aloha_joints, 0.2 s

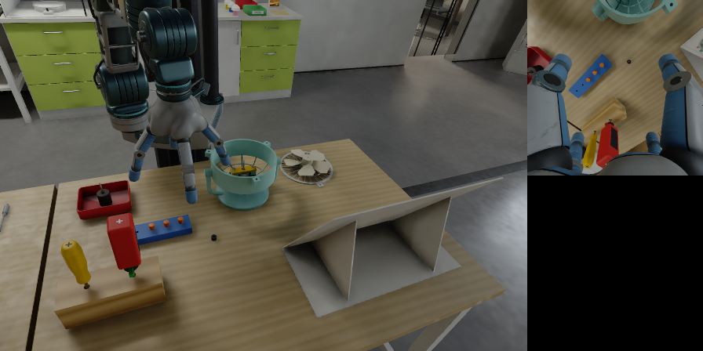R joints 8 -47 13 88 -1 79 14, 521 220 243, -1 0 -100, 90 44 -1, 160, tips 0 -93 157, 93 0 158, 0 93 158, -94 0 157. Torso joints 567. Base. Camera 1036 395 654, -78 -1 -62, -7 99 8
[0.133, -0.814, 0.235, 1.533, -0.010, 1.380, 0.240, 1.00, 0.000, -0.093, 0.157, 0.093, 0.000, 0.158, 0.000, 0.093, 0.158, -0.094, 0.000, 0.157, 0.567, 0.000, 0.000, 0.000]

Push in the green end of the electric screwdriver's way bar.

[0.046, -0.700, 0.406, 1.312, 0.006, 1.422, 0.196, 1.00, 0.000, -0.093, 0.157, 0.094, 0.000, 0.157, 0.000, 0.093, 0.158, -0.093, 0.000, 0.157, 0.567, 0.000, 0.000, 0.000]
